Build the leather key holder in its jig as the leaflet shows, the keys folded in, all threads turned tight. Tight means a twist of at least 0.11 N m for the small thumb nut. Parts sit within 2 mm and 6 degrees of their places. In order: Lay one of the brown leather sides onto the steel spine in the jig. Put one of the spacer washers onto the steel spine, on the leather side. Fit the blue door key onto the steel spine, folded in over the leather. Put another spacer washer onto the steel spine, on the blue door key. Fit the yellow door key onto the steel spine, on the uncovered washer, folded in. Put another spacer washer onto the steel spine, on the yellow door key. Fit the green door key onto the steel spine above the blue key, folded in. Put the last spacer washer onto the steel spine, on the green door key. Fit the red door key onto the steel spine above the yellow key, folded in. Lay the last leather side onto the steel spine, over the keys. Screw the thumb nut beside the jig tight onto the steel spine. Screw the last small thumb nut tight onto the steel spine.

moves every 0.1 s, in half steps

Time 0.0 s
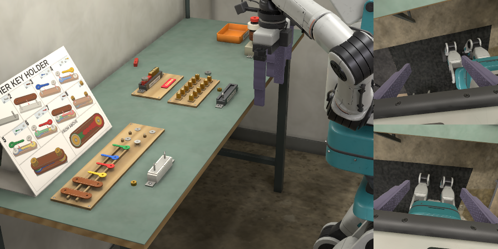C528 R558680663500600500545500589128e595626727 L543670598500600500545500589128e575620533

hold
B505500499
B517500496
B532500492
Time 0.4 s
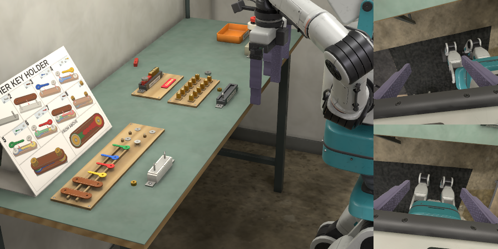C528 R555680665500600500546500589128e593625728 L539670601499600500546500589128e572620534

B545500489
B553499487
B554499487
B549499488
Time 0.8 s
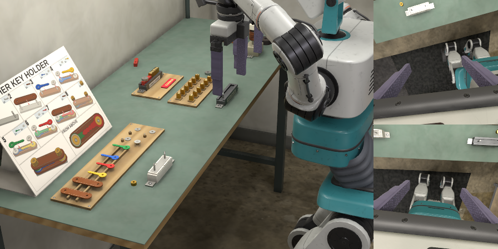C528 R535680679500600500549500587128e577625740 L517670615500600500549500587128e549620547

B538500490
B523500494
hold
hold
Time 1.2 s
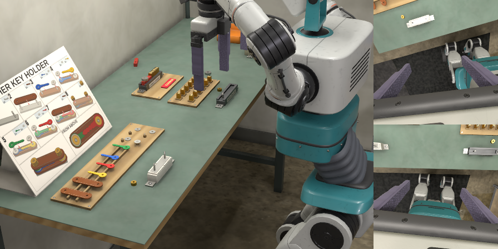C528 R528680684500600500551500586128e569626746 L509670621500600500551500586128e537620554

hold
hold
hold
hold
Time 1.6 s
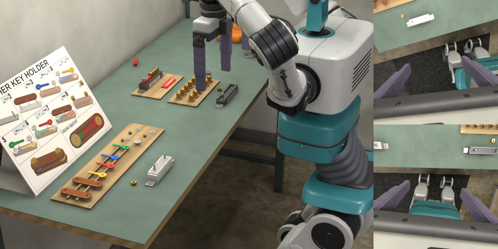C528 R529680684500600500551500586128e569626746 L509670621500600500551500586128e538620553

hold
hold
L496500499502496501500
L491496496504490501500
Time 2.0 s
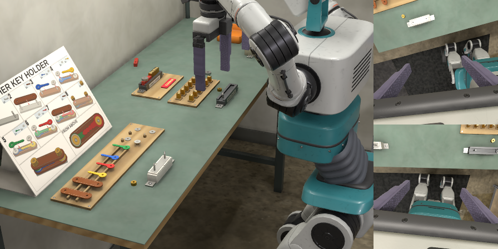C528 R529680684500600500551500586128e569625746 L509670620499600501549499587128e538621553

L484494491507484500500
L475492487512474501500
L464490482514466500500
L457490478517458500500
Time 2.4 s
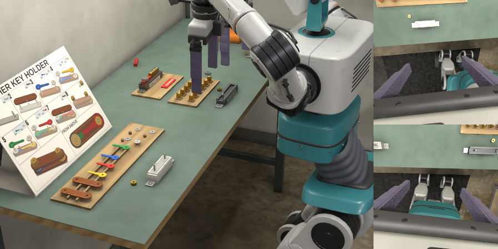C528 R529680684500600500551500586128e569626746 L502668617498599510529490595128e538625549

L451492473521452498500
L442494467523446494500e492550465
L437500461524440490500e488556465
L433508456525436486500e488558468
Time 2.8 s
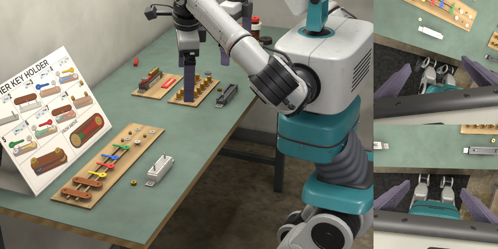C528 R528680684500600500551500586128e569626746 L490667609496596528485472595128e537635542

L430516454524432483500e485564470
L427528454525430478500e478568475
L425542457524430473500e475570480
L425554465521430466500e468572487
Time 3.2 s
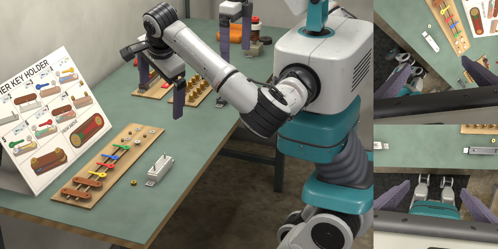C528 R529680684500600500551500586128e569625746 L473674600495590544434464566128e532651536

L425564472519430462500e459570496
L427574483514432459500e453568504
L429580494508436457500e444564514
L432584506504440456500e442556520
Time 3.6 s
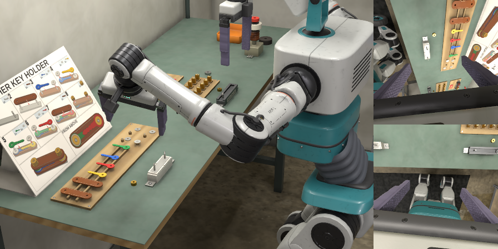C528 R529680684500600500551500586128e569625746 L457691597499585552403487521128e522666537

L437586517498442454500e441548529
L441584525492444455500e438542537
Re501498498 L447580531487446459500e441530542
L450572533481448465500e442518545
